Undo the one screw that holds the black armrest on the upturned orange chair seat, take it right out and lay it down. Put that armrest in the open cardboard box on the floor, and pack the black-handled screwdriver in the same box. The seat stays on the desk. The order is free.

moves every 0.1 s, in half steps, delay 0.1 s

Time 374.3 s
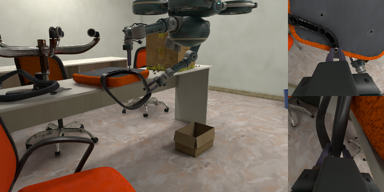C515 R500602675421557478451461578039e592538704 L473549657499600501523500597015e491493604

L505500558506548503500
L506502585505556506500
L505504608507564507500e473548588
L505504619507568510500e473530597
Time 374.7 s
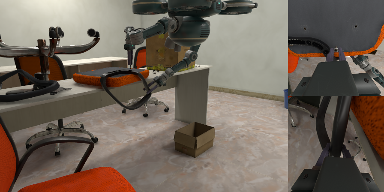C515 R500602675421557478451461578039e592538704 L474550672497600504558498582015e487504617

L506502620508566512500e477512593
L511504622510556513500e487514594
L519504619512536513500e497516588
L533506614517512515500
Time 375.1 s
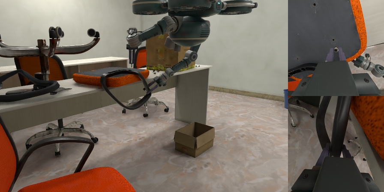C515 R500602675421557478451461578039e592538704 L476550696492599511584501554015e484507636

L551504609522494515500
L565504598526486516500
L575502591529486519500
L581502586531486521500
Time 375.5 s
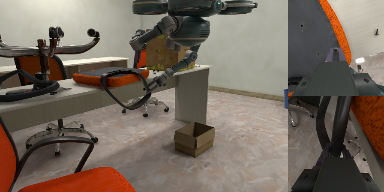C515 R500602675421557478450461578039e592538704 L488551716479594525581502559015e488513650

L582506584531486521500
L580516582529486519500
L564538571524488516500
L538572552517494512500
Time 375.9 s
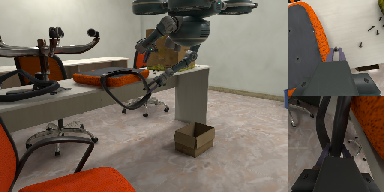C515 R500602675421557478450461578039e591538704 L503555732464584540574501567015e499520662

L512594530508498506500
L497596514
L493580507
L496556501
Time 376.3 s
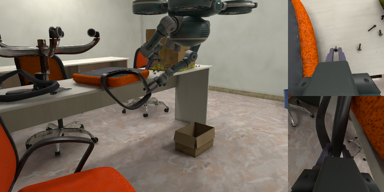C515 R500602675421557478451461578039e591538704 L504572737461582542574500568015e504526661

L500538494
L506526492
L507524487
L507520490
